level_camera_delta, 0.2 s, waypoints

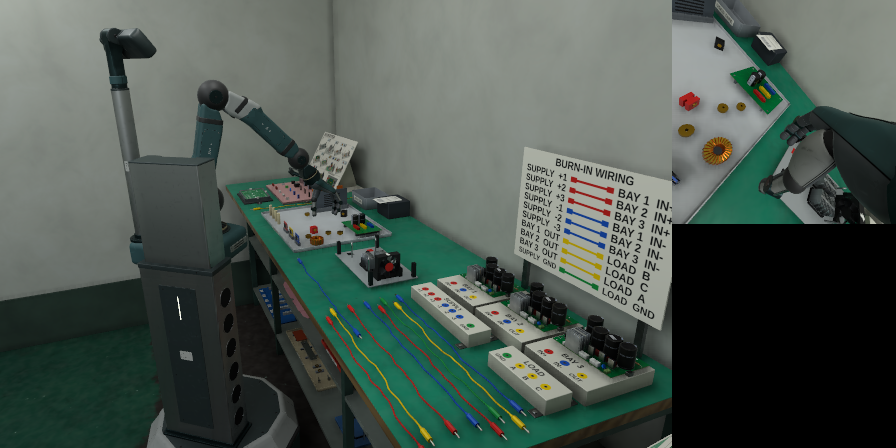R -59 574 1784, -6 100 -7, 89 8 44, 65, tips 15 7 125, 21 87 125, 4 87 125. Base. Camera 1527, -1 33 94, 100 3 0

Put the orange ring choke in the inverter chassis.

R470513547506490495499t500500500i500500500m500501500 B500500500
